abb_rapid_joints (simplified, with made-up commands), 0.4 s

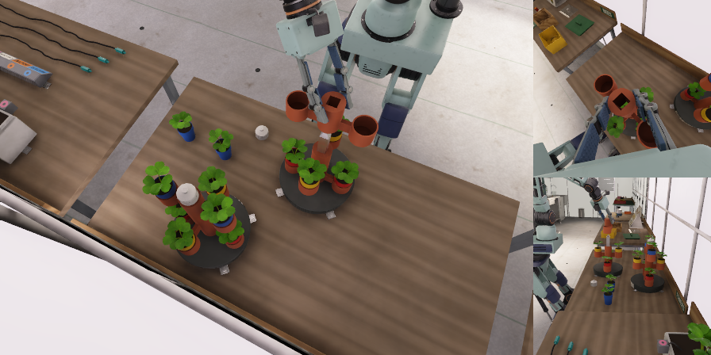R joints 102 20 86 115 21 54 -85, 460 -32 380, 34 51 -79, 83 -55 0, 48. Torso joints 349. Base. Camera 879 36 949, -36 -20 -91, -40 91 -5
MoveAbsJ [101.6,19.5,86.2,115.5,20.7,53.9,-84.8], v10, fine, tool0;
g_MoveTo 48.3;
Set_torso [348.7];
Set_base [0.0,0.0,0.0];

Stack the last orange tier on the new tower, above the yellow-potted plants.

MoveAbsJ [97.7,22.1,82.4,117.3,19.3,50.2,-85.6], v60, fine, tool0;
g_MoveTo 43.3;
Set_base [-0.2,0.0,0.0];
